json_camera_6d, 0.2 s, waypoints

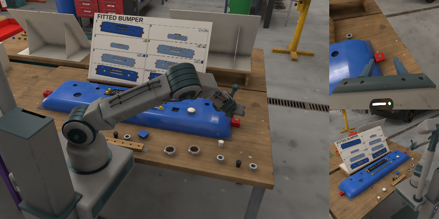R 350 15 1323, 48 23 85, 82 22 -52, 56. Base. Camera 890, 0 -82 -57
{"arm": {"position": [0.350, 0.015, 1.323], "rotation": [0.303, -0.949, 0.085, 0.825, 0.217, -0.523], "gripper": 0.056}, "base": [0.000, 0.000, 0.000]}

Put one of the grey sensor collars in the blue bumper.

{"arm": {"position": [0.357, 0.022, 1.320], "rotation": [0.280, -0.958, 0.057, 0.877, 0.231, -0.420], "gripper": 0.056}, "base": [0.000, 0.000, 0.000]}
